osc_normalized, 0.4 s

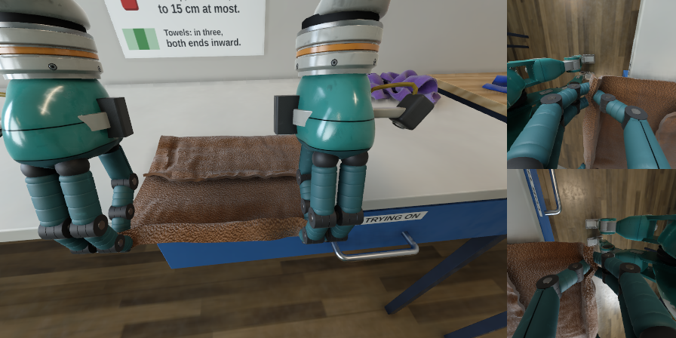R 313 -88 866, -30 0 -95, -95 3 30, 0, tips 0 -9 145, 12 5 147, -12 5 147. L 325 123 866, -29 1 -96, 96 -4 -29, 0, tips 0 10 145, 12 -6 147, -12 -7 148. Base. Head -6 40. Camera 193 -8 1053, 76 -8 -64, -10 -100 0

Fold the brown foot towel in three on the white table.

[0.154, -0.004, 0.212, 0.001, -0.002, 0.002, 1.00, 0.000, 0.000, 0.000, 0.000, 0.000, 0.000, 0.000, 0.000, 0.000, 0.155, -0.004, 0.215, -0.002, 0.009, 0.000, 1.00, 0.000, 0.000, 0.000, 0.000, 0.000, 0.000, 0.000, 0.000, 0.000, 0.000, 0.000, 0.000, 0.000, 0.000]
